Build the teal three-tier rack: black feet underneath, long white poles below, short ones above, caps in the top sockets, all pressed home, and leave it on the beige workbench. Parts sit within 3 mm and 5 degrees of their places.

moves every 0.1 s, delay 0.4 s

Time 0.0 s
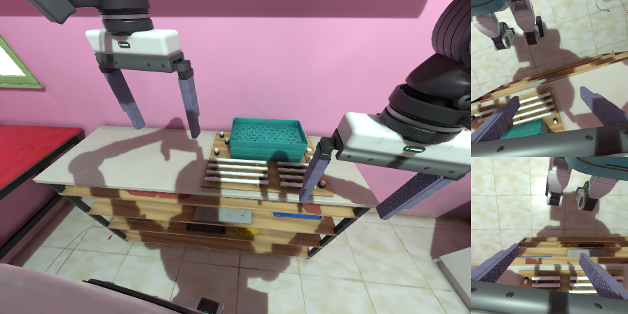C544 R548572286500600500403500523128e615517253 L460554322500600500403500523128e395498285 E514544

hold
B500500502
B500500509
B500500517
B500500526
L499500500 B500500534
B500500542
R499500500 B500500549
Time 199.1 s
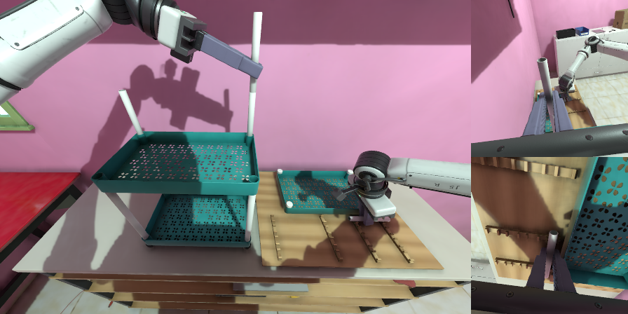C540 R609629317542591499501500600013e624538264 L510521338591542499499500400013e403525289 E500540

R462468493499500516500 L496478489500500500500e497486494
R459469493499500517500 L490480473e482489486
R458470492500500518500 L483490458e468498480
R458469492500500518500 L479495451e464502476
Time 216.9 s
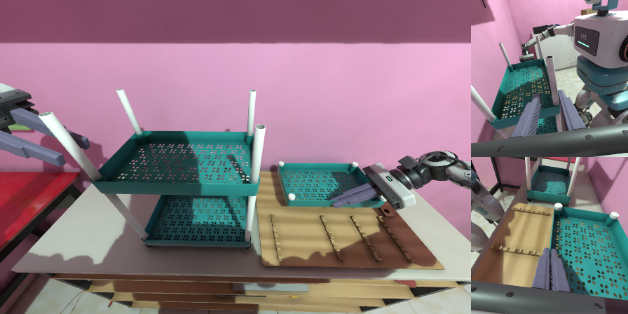C540 R578610324424565501501500600002e631547251 L424545307592538490489500401036e363542242 E500540

R492447499 L482502537500488493500
R492448499 L487501526500492495500
R492448499 L493500514500495498500
R492447499
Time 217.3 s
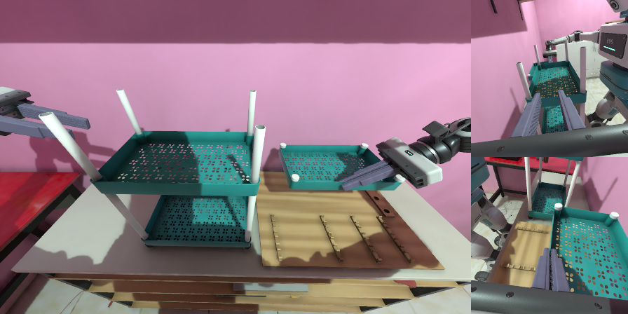C540 R574587323424565501501500600002e632541248 L413546326596525508508500400036e366543249 E500540

R492447499 L500501500
R492448499e495483507
R492448499
R492447499
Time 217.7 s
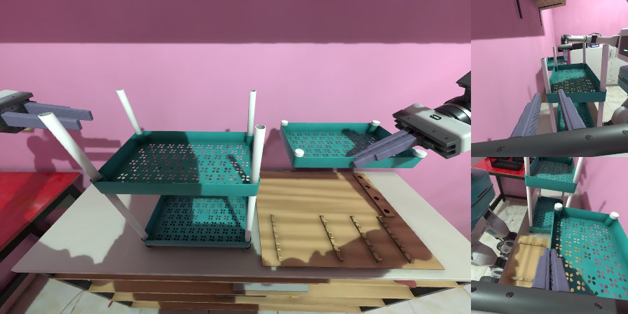C540 R571563322424565501501501600002e631536249 L409546333596521516517499401036e367544252 E500540

R491448499
R487450498
R479454496
R470459495e488479509
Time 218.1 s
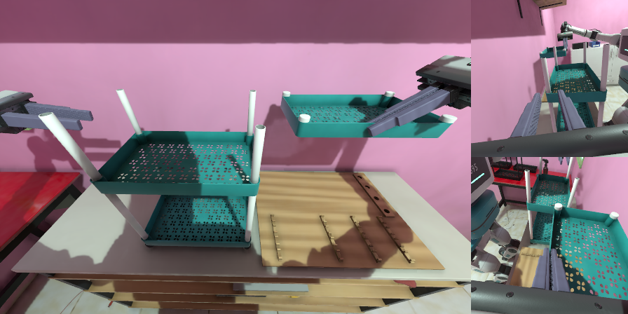C540 R568540322424565500501501600002e628528254 L409546333596521516517499401036e367544252 E500540

R461468494e489481507
R454479492e491487506
R450489491e493492506
R449496491e493493506
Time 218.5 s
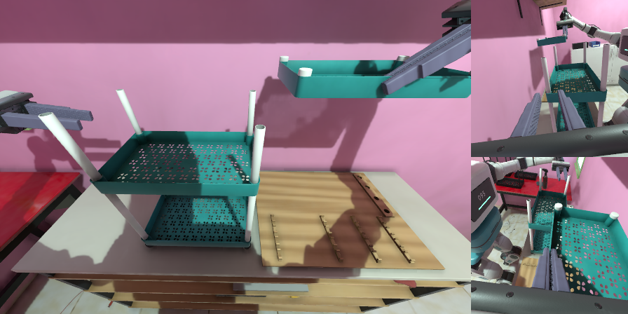C540 R559520320424565500501501600002e623519260 L409546333596521516517499401036e367544252 E500540

R449499491
R448500492
R448500492
R448500491
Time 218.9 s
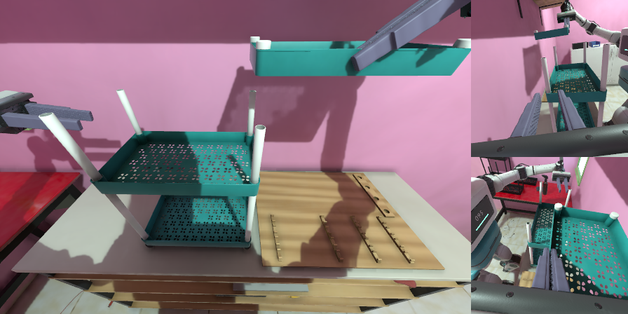C540 R537514316424565500501500600002e618514263 L409546333596521516517499401036e367544252 E500540

R449500491e482486510
R449500491
R449500491
R448500491
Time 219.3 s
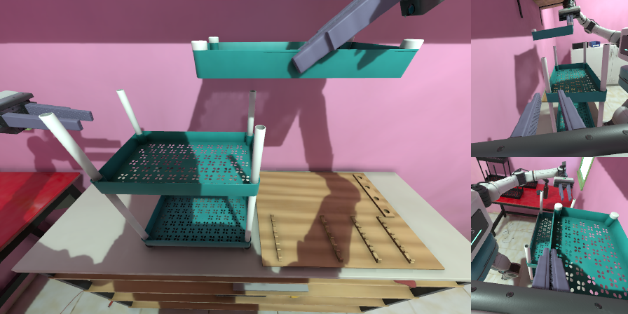C540 R514514312424565500501501600002e612510269 L410546333596521516517499401036e367544252 E500540

R448500491
R449500491e469483510
R449499492
R449499491
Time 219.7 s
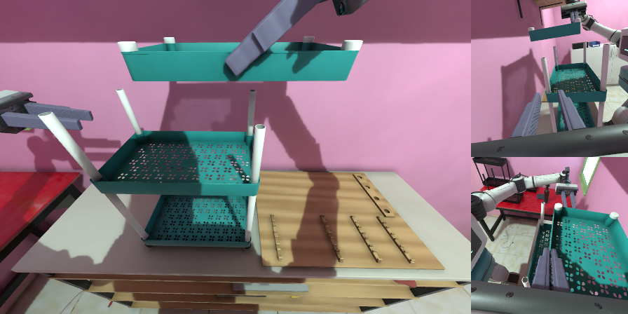C540 R491514308424565500501501600002e601503274 L410546333596521516517499401036e367544252 E500540

R449500491
R449500492
R448500492
R449500491e456489499
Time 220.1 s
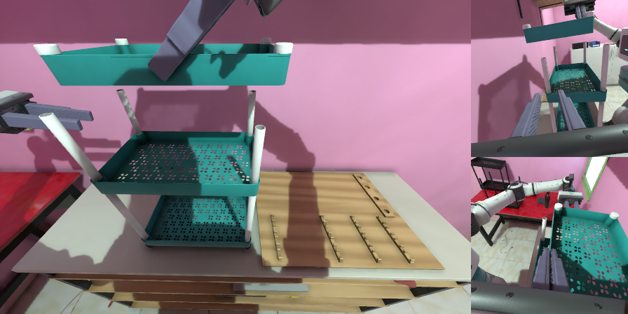C540 R468515304424565500501501600002e585496279 L410546333596521516517499401036e367544252 E500540

R451500491
R456502492501501501500
R471509496
R487515499
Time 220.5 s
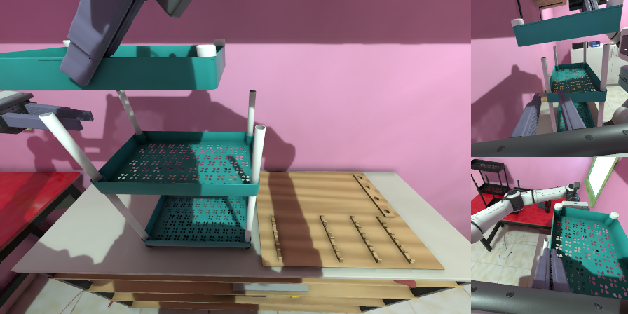C540 R444515300424565500501501600002e565492280 L410546333596521516517499401036e367544252 E500540

R497511500
hold
hold
hold
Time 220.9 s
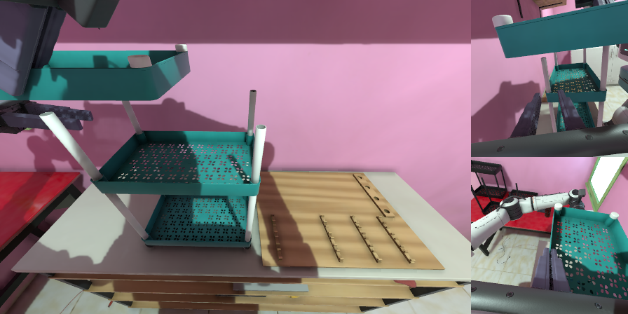C540 R431519297424565501502500600002e554491280 L410546333596521516517499401036e367544252 E500540

hold
hold
R500499500
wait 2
R501502499501500500500
R501505499502500500500
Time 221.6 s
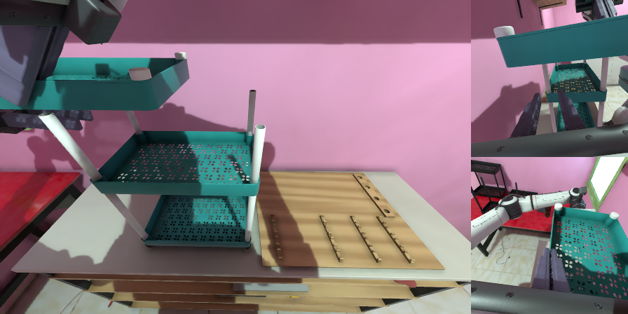C540 R431520297424564501502500600002e554491281 L409546333596521516517499401036e367544252 E500540

R501505500
R501504500
R501505500
R500506500500500499500
R500508500
